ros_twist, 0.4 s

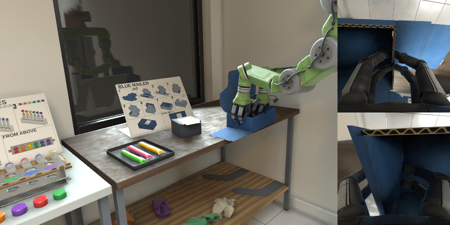R 593 -193 8, 7 1 -100, -8 100 0, 35, tips 18 -28 130, 18 24 129, -18 22 130, -18 -27 132. L 570 38 53, 15 1 -99, -9 100 0, 0, tips 17 4 144, 18 -9 145, -18 -7 144, -18 7 144. Base. Camera -193 1085 426, 77 -59 -24, -62 -78 -7

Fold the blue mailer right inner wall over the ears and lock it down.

right_twist: {linear: {x: 0.001, y: -0.013, z: -0.002}, angular: {x: 0.00, y: 0.00, z: 0.00}}
right_gripper: {position: 0.022}
right_thumb: {thumb_x: 0.000, thumb_y: 0.008, thumb_z: 0.001}
right_index: {index_x: 0.000, index_y: -0.013, index_z: -0.002}
right_middle: {middle_x: 0.000, middle_y: -0.013, middle_z: -0.001}
right_ring: {ring_x: 0.000, ring_y: 0.011, ring_z: -0.001}
left_twist: {linear: {x: 0.000, y: 0.000, z: 0.000}, angular: {x: 0.00, y: 0.00, z: 0.00}}
left_gripper: {position: 0.000}
left_thumb: {thumb_x: 0.000, thumb_y: 0.000, thumb_z: 0.000}
left_index: {index_x: 0.000, index_y: 0.000, index_z: 0.000}
left_middle: {middle_x: 0.000, middle_y: 0.000, middle_z: 0.000}
left_ring: {ring_x: 0.000, ring_y: 0.000, ring_z: 0.000}
cmd_vel: {linear: {x: 0.000, y: 0.000}, angular: {z: 0.000}}
